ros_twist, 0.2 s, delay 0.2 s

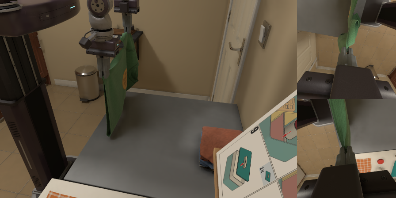R 344 -138 1099, -6 -1 -100, 100 0 -6, 5. L 353 137 1175, -2 0 -100, -100 1 2, 3. Base. Camera 618 -762 1424, -16 83 -54, 98 19 1

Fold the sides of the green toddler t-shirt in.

right_twist: {linear: {x: 0.096, y: -0.003, z: -0.081}, angular: {x: 0.00, y: -0.07, z: 0.00}}
right_gripper: {position: 0.007}
left_twist: {linear: {x: 0.099, y: -0.001, z: -0.083}, angular: {x: 0.00, y: 0.00, z: 0.00}}
left_gripper: {position: 0.001}
cmd_vel: {linear: {x: 0.000, y: 0.000}, angular: {z: 0.00}}
